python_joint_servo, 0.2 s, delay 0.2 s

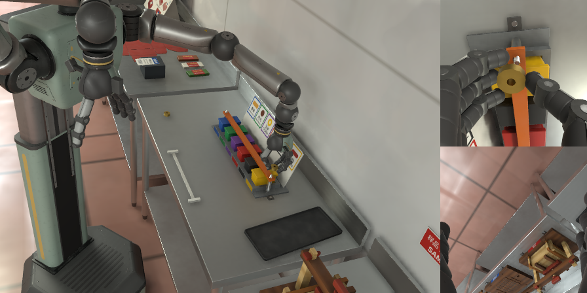R joints -14 146 35 102 -84 54 41, 455 -310 549, 0 0 -100, 0 100 0, 126, tips 0 -75 145, 23 74 147, 0 74 147, -23 74 147. L joints 86 27 -105 43 -76 9 149, 673 330 133, 0 0 -100, -76 -65 0, 24, tips 0 20 145, 23 -13 145, 0 -22 148, -23 -15 145. Torso joints 819. Base. Camera 1033 -917 1101, -35 74 -58, 86 49 11
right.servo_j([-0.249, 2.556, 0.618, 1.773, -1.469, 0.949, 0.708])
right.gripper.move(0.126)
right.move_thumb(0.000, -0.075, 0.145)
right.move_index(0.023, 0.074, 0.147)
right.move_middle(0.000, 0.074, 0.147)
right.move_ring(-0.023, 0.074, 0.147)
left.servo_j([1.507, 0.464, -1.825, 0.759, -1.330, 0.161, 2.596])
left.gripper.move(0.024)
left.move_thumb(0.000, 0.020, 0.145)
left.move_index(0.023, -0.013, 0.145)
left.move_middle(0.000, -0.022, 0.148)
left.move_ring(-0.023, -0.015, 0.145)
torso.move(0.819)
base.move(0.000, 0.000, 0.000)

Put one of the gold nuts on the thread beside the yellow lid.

left.servo_j([1.491, 0.451, -1.823, 0.747, -1.317, 0.156, 2.600])
left.gripper.move(0.009)
left.move_thumb(0.000, 0.013, 0.142)
left.move_index(0.023, -0.013, 0.146)
left.move_middle(0.000, -0.012, 0.145)
left.move_ring(-0.023, -0.014, 0.145)
